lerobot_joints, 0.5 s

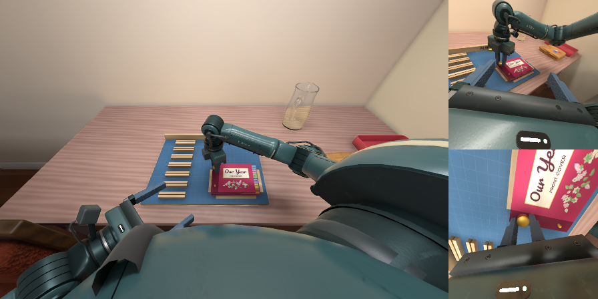R joints 42 32 -50 97 -128 102 139, 457 -175 828, 1 0 -100, -100 3 -1, 24. L joints 18 55 -56 142 -136 19 1, 295 3 983, 32 -93 -20, -95 -33 1, 110. Torso joints 403. Base. Head -27 46. Camera 101 -36 1332, 62 -31 -72, -45 -89 0
{"right_j1.pos": 42.3, "right_j2.pos": 31.9, "right_j3.pos": -50.3, "right_j4.pos": 97.1, "right_j5.pos": -128.5, "right_j6.pos": 101.6, "right_j7.pos": 138.5, "right_grip.pos": 22, "left_j1.pos": 18.2, "left_j2.pos": 55.3, "left_j3.pos": -56.4, "left_j4.pos": 141.7, "left_j5.pos": -136.2, "left_j6.pos": 19.1, "left_j7.pos": 0.8, "left_grip.pos": 100, "t1.pos": 403.4, "forward.pos": 0.0, "left.pos": 0.0, "turn_left.pos": 0.0, "pan.pos": -26.7, "tilt.pos": 46.5}

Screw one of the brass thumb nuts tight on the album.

{"right_j1.pos": 38.8, "right_j2.pos": 29.2, "right_j3.pos": -45.1, "right_j4.pos": 96.9, "right_j5.pos": -132.8, "right_j6.pos": 104.5, "right_j7.pos": 163.5, "right_grip.pos": 20, "left_j1.pos": 18.1, "left_j2.pos": 55.2, "left_j3.pos": -56.5, "left_j4.pos": 141.5, "left_j5.pos": -136.2, "left_j6.pos": 19.0, "left_j7.pos": 0.7, "left_grip.pos": 100, "t1.pos": 404.0, "forward.pos": -0.1, "left.pos": 0.0, "turn_left.pos": 0.0, "pan.pos": -26.6, "tilt.pos": 46.4}
